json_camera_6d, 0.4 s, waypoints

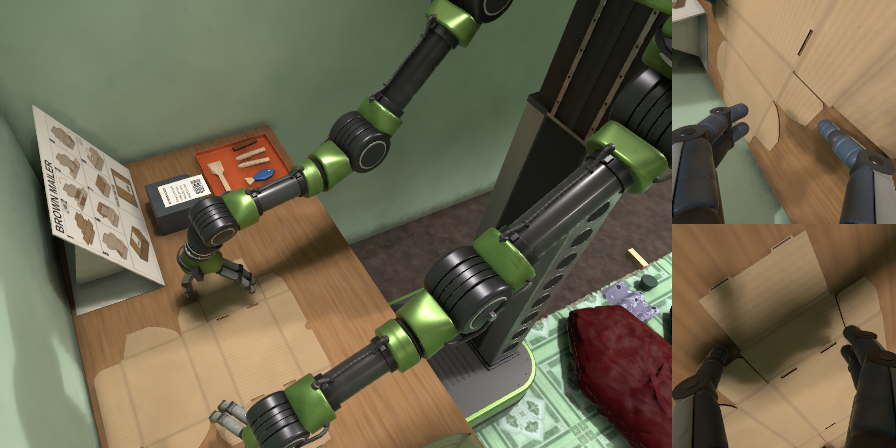R -261 147 1160, 19 63 75, 98 -16 -11, 126, tips 0 -73 145, 12 72 147, -12 72 147. L -183 380 943, -62 14 77, 55 78 29, 76, tips 0 47 146, 12 -47 147, -12 -47 147. Base. Camera 1019, 5 -65 -76
{"right": {"position": [-0.261, 0.147, 1.160], "rotation": [-0.047, -0.759, 0.649, 0.981, -0.156, -0.112], "gripper": 0.126, "thumb": [0.000, -0.073, 0.145], "index": [0.012, 0.072, 0.147], "middle": [-0.012, 0.072, 0.147]}, "left": {"position": [-0.183, 0.380, 0.943], "rotation": [0.561, -0.609, 0.560, 0.552, 0.780, 0.295], "gripper": 0.076, "thumb": [0.000, 0.047, 0.146], "index": [0.012, -0.047, 0.147], "middle": [-0.012, -0.047, 0.147]}, "base": [0.000, 0.000, 0.000]}

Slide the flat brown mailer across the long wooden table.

{"right": {"position": [-0.231, 0.140, 1.167], "rotation": [-0.047, -0.760, 0.649, 0.978, -0.167, -0.125], "gripper": 0.126, "thumb": [0.000, -0.073, 0.146], "index": [0.012, 0.072, 0.146], "middle": [-0.012, 0.072, 0.146]}, "left": {"position": [-0.153, 0.366, 0.957], "rotation": [0.562, -0.610, 0.558, 0.550, 0.780, 0.298], "gripper": 0.082, "thumb": [0.000, 0.051, 0.146], "index": [0.012, -0.047, 0.147], "middle": [-0.012, -0.047, 0.147]}, "base": [0.000, -0.001, 0.000]}
